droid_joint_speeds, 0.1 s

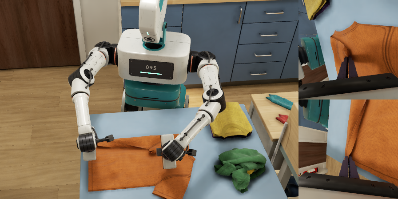R joints 106 6 -138 40 -39 116 -83, 471 -208 843, -62 -17 -77, 74 20 -64, 4. L joints 98 12 -108 45 137 -111 -39, 461 102 842, -62 -17 -77, 74 20 -64, 5. Torso joints 205. Base. Camera 1490 167 2037, -75 -10 -66, -14 99 2

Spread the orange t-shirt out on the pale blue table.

[0.07, 0.07, 0.02, 0.17, 0.00, -0.13, 0.05, 1.00, 0.05, 0.03, 0.00, 0.08, -0.04, 0.06, 0.03, 0.95, 0.001, 0.000, 0.000, 0.00]
